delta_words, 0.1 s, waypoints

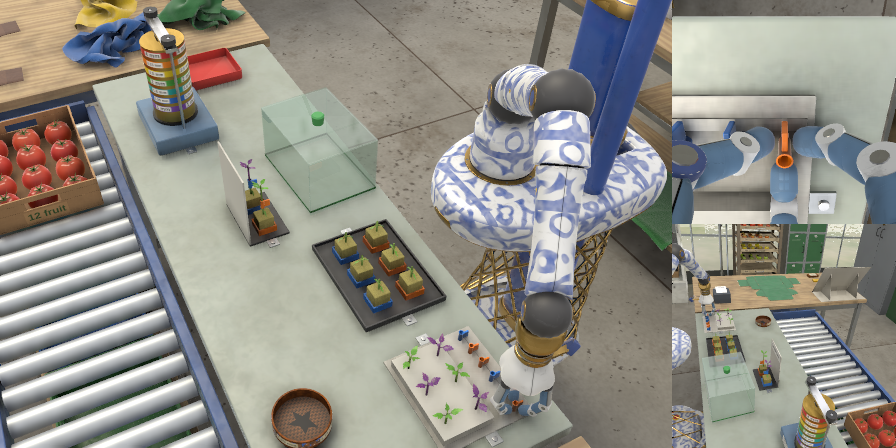R 314 1081 659, -1 100 0, -7 0 -100, 15, tips 0 -16 147, 13 8 147, -13 8 147. Base. Camera 1105, 0 70 72, 100 0 0

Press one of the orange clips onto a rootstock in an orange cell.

R right 0 tipaway 0 close 7t500505500i495497500m504497500 B500501500
